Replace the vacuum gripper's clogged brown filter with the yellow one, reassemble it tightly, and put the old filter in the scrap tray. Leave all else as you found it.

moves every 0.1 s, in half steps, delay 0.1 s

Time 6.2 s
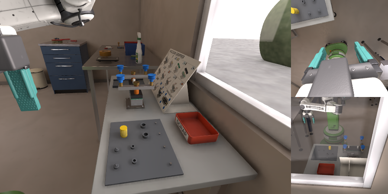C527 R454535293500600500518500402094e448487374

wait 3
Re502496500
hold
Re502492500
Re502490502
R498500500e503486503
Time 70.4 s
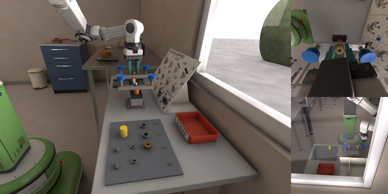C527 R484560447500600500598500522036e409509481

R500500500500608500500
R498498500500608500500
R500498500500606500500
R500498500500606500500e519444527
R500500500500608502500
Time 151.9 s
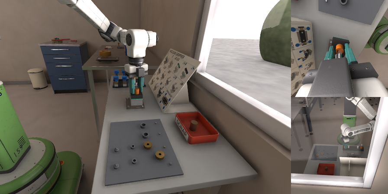C527 R492570405501600500417501444044e448508475

R499500504
R497500516500504500500
R492500535500510500500
R488500565500520500500
R484498593500528500500
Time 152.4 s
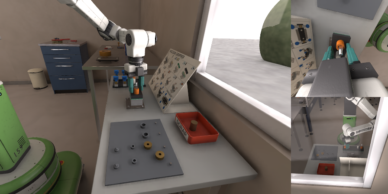C527 R491571412501600500413501451044e443504480

R481498606500532500500
R480500608500534502500
R480500608500534502500
R482500602500530500500
R485498579500518500500
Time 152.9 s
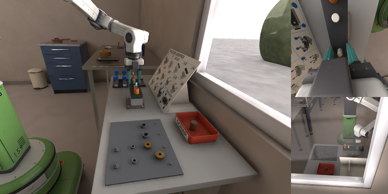C527 R485571440500600499402500478044e424488491

R491498551500508500500
R496500526
hold
hold
R500498498502500500460
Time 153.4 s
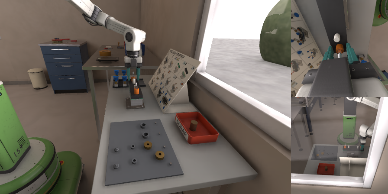C527 R484571447500600499402500482044e420485492

R500498498502500500460
R500500500500500500460
hold
R498500500500500500462
hold
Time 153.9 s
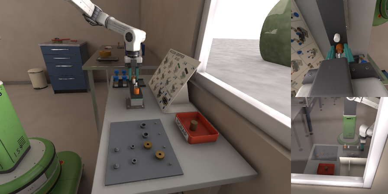C527 R484571447500600500402500482024e420485492

hold
hold
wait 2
R500500500500456500500
R500500500500418500521
R500498500500436500500
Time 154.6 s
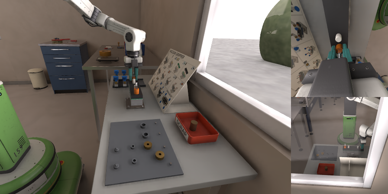C527 R484571447500600500411500454023e418489491

R500500500500474500500
hold
hold
hold
hold
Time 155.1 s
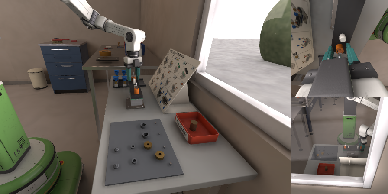C527 R484571447500600500417500444044e417491490

hold
R500478498
R500454500500502500500
R495430511500506500500
R488422528500510500494
R475438556500514500500
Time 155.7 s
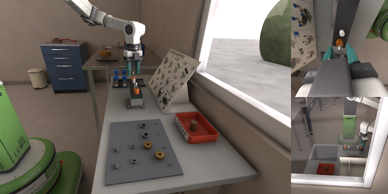C527 R483558450500600500415500448044e414483493

R466464583500518500500
R460484598500518500500e424454502
R458494599500518500500e427460496
R458502599500518500500
R458508599500516500500
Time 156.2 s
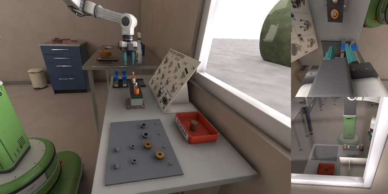C527 R473553474500600500407500462038e396472493

R458520597500516500500
R461534592500518500500
R466558579502518500500
R474578564502518500500
R483590541500514500500e506544493
